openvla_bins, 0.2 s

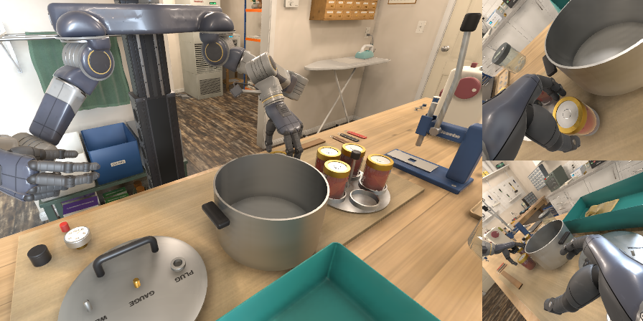R -302 3 480, 62 -6 79, 76 33 -57, 80, tips 15 -1 124, 24 94 125, 6 95 125, -10 40 66, -21 39 60. L 106 -17 707, 0 86 51, -57 -42 71, 72, tips 15 -3 124, 24 -90 126, 7 -90 125, -10 -40 66, -21 -39 59. Base. Camera 450, 0 -86 -50

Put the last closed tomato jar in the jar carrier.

128 128 128 128 128 128 213 128 128 128 128 128 128 128 128 128 128 128 128 128 128 128 128 133 130 128 128 128 118 128 122 128 128 134 128 128 134 128 128 128 128 128 128 128 128 128 128
